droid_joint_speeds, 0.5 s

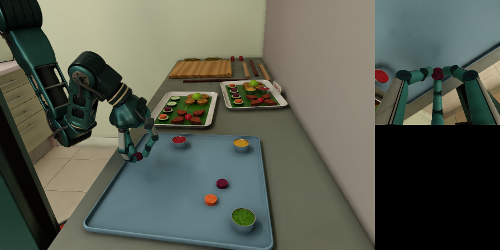R joints 57 15 131 32 -113 152, 313 -264 66, 0 -1 -100, -99 15 0, 24, tips 0 -19 152, 18 10 152, -18 10 152. Torso joints 585. Base. Camera 287 -838 427, 25 85 -46, 95 -32 -6

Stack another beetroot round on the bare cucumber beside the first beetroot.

[-0.88, -0.12, 0.20, -0.23, 0.01, 0.25, 0.94, 0.000, 0.000, 0.000, 0.000, 0.000, 0.000, 0.000, 0.000, 0.000, 0.000, 0.000, 0.000, 0.000]
